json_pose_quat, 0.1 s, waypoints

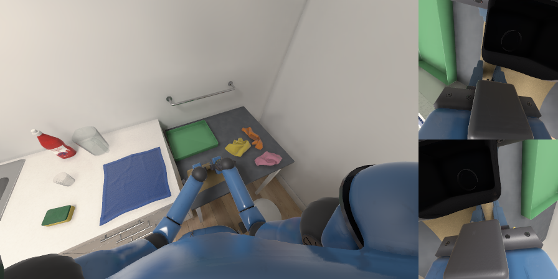R 522 -111 810, 48 21 -85, 84 18 51, 24. L 501 -15 810, 51 0 -86, -84 -18 -51, 25. Base. Head -10 52. Camera 104 -13 1636, 61 -11 -79, -17 -98 0
{"right": {"position": [0.522, -0.111, 0.810], "rotation": [0.126, 0.596, 0.756, 0.239], "gripper": 0.024}, "left": {"position": [0.501, -0.015, 0.810], "rotation": [0.171, -0.741, 0.616, -0.205], "gripper": 0.025}, "base": [0.000, 0.000, 0.000], "head": [-0.176, 0.909]}

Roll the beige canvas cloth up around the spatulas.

{"right": {"position": [0.519, -0.113, 0.812], "rotation": [0.156, 0.585, 0.747, 0.273], "gripper": 0.022}, "left": {"position": [0.499, -0.015, 0.810], "rotation": [0.208, -0.728, 0.608, -0.236], "gripper": 0.022}}
